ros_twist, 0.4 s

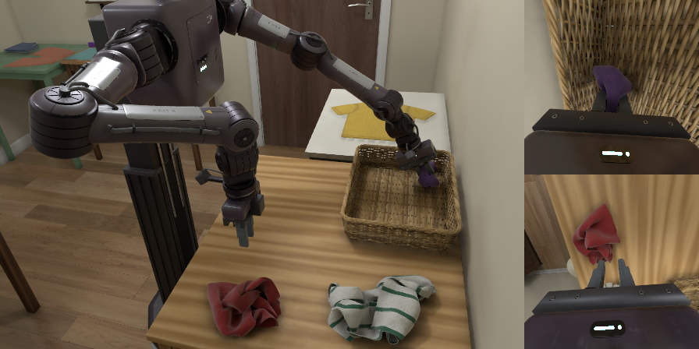R 326 -323 191, 0 1 -100, 0 100 1, 24. L 734 225 38, 52 0 -86, -86 0 -52, 16. Base. Camera 621 -984 820, -29 79 -54, 95 30 -8

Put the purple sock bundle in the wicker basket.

right_twist: {linear: {x: 0.000, y: -0.001, z: 0.000}, angular: {x: 0.00, y: 0.00, z: 0.00}}
right_gripper: {position: 0.024}
left_twist: {linear: {x: 0.001, y: -0.001, z: -0.004}, angular: {x: 0.01, y: -0.01, z: 0.00}}
left_gripper: {position: 0.012}
cmd_vel: {linear: {x: 0.000, y: 0.000}, angular: {z: 0.000}}
